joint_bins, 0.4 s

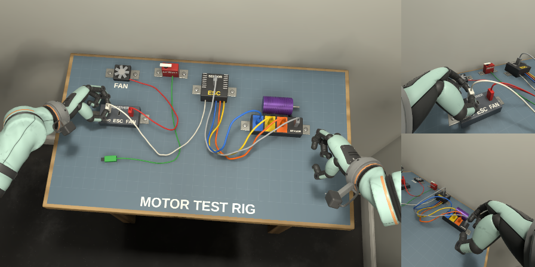R joints 116 91 -75 114 -104 65 -137, 568 -198 160, 4 40 -92, 100 4 6, 16, tips 14 19 91, 14 59 92, 5 36 62. L joints 92 75 -71 78 135 -43 33, 703 234 54, -1 -70 -71, -100 3 -2, 5, tips 15 -26 90, 15 -48 92, 5 -38 53. Torso joints 111. Base. Camera 343 9 979, 31 1 -95, 3 -100 -1

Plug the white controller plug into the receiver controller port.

128 128 128 128 128 128 128 52 128 128 128 128 128 128 128 128 128 127 123 128 129 127 132 133 0 128 128 128 128 128 128 128 128 128 128 128 128 128
